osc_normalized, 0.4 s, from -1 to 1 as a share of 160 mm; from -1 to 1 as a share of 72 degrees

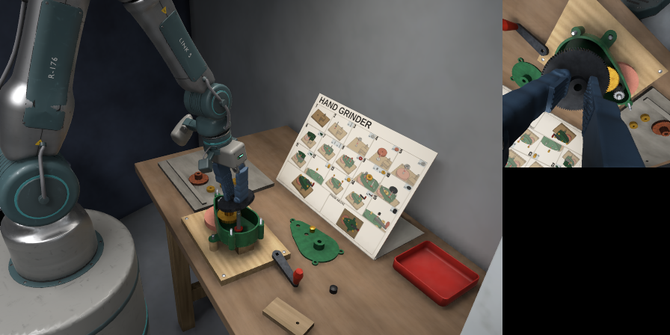R 403 -129 163, 13 -12 -98, 3 99 -12, 21. Base. Camera -213 -674 759, 66 52 -54, 62 -78 1

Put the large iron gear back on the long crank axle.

[-0.004, 0.012, -0.044, 0.003, 0.000, -0.001, 0.78, 0.000, 0.000, 0.000]
